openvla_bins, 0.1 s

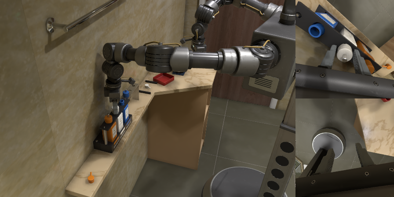R 274 -199 1633, 0 84 55, -12 -54 83, 52. L -152 47 1350, -1 84 55, 13 54 -83, 41. Base. Camera 1743, 0 -84 -55

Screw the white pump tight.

128 128 128 128 128 128 121 128 128 128 128 131 130 62 128 128 128
